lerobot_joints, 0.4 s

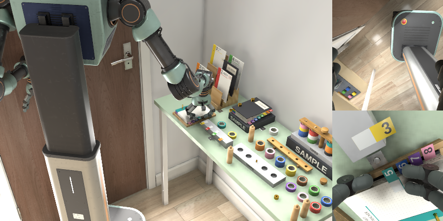R joints -12 33 79 38 -66 -114, 342 -454 22, 7 4 -100, -28 96 2, 36, tips 0 -27 131, 12 25 130, -12 28 129. L joints -53 1 136 0 -83 90, 139 242 139, -1 1 -100, -2 -100 -1, 126, tips 0 75 145, 12 -74 147, -12 -74 147. Torso joints 911. Base. Camera -1242 -591 1206, 80 15 -58, 17 -98 -2
{"right_j1.pos": -11.7, "right_j2.pos": 33.3, "right_j3.pos": 78.8, "right_j4.pos": 38.2, "right_j5.pos": -65.6, "right_j6.pos": -113.9, "right_grip.pos": 29, "right_thumb_x.pos": 0.0, "right_thumb_y.pos": -26.6, "right_thumb_z.pos": 130.7, "right_index_x.pos": 11.5, "right_index_y.pos": 24.9, "right_index_z.pos": 130.3, "right_middle_x.pos": -11.5, "right_middle_y.pos": 28.1, "right_middle_z.pos": 128.9, "left_j1.pos": -53.0, "left_j2.pos": 1.3, "left_j3.pos": 135.6, "left_j4.pos": 0.3, "left_j5.pos": -82.9, "left_j6.pos": 89.8, "left_grip.pos": 100, "left_thumb_x.pos": 0.0, "left_thumb_y.pos": 75.1, "left_thumb_z.pos": 145.4, "left_index_x.pos": 11.5, "left_index_y.pos": -74.1, "left_index_z.pos": 146.5, "left_middle_x.pos": -11.5, "left_middle_y.pos": -74.1, "left_middle_z.pos": 146.5, "t1.pos": 910.6, "forward.pos": 0.0, "left.pos": 0.0, "turn_left.pos": 0.0}

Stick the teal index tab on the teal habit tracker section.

{"right_j1.pos": -12.9, "right_j2.pos": 34.6, "right_j3.pos": 81.8, "right_j4.pos": 38.9, "right_j5.pos": -66.9, "right_j6.pos": -112.0, "right_grip.pos": 31, "right_thumb_x.pos": 0.0, "right_thumb_y.pos": -26.7, "right_thumb_z.pos": 130.2, "right_index_x.pos": 11.5, "right_index_y.pos": 27.1, "right_index_z.pos": 130.4, "right_middle_x.pos": -11.5, "right_middle_y.pos": 32.5, "right_middle_z.pos": 131.9, "left_j1.pos": -53.1, "left_j2.pos": 1.3, "left_j3.pos": 135.6, "left_j4.pos": 0.3, "left_j5.pos": -82.9, "left_j6.pos": 89.8, "left_grip.pos": 100, "left_thumb_x.pos": 0.0, "left_thumb_y.pos": 75.2, "left_thumb_z.pos": 145.4, "left_index_x.pos": 11.5, "left_index_y.pos": -74.1, "left_index_z.pos": 146.5, "left_middle_x.pos": -11.5, "left_middle_y.pos": -74.1, "left_middle_z.pos": 146.5, "t1.pos": 910.5, "forward.pos": 0.0, "left.pos": 0.1, "turn_left.pos": 0.0}
